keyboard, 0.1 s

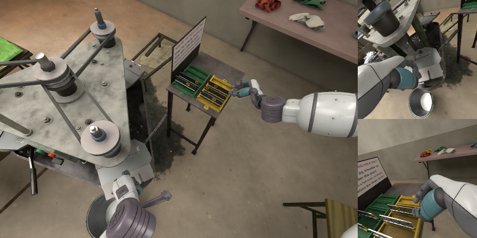R 332 649 526, -55 73 41, 55 -6 83, 13, tips 22 41 153, 30 75 154, 6 75 154. L -113 678 40, 9 99 -10, 66 -13 -74, 0, tips 45 -96 117, 40 -136 149, 7 -50 80. Base. Camera 1461, 7 88 47, 100 -8 0

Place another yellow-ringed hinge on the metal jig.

R> a5 f6 w4
